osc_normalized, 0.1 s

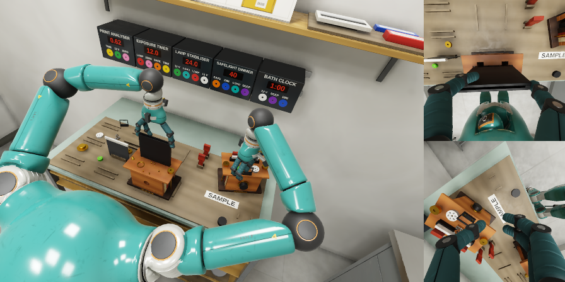R 431 -347 227, 0 -1 -100, -89 47 -1, 29, tips 0 -24 145, 12 22 147, -12 22 146. L 424 -5 252, 0 -2 -100, -8 -100 2, 105, tips 0 69 145, 12 -34 146, -12 -72 145. Base. Camera -101 -327 823, 72 15 -68, 32 -94 13

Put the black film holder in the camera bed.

[0.000, 0.000, 0.000, 0.000, 0.000, 0.000, 0.54, 0.000, 0.000, 0.000, 0.000, 0.000, 0.000, 0.000, 0.000, 0.000, -0.001, 0.000, -0.044, 0.000, 0.000, 0.000, -0.43, 0.000, 0.000, 0.000, 0.000, 0.000, 0.000, 0.000, 0.011, -0.004, 0.000, 0.000, 0.000]
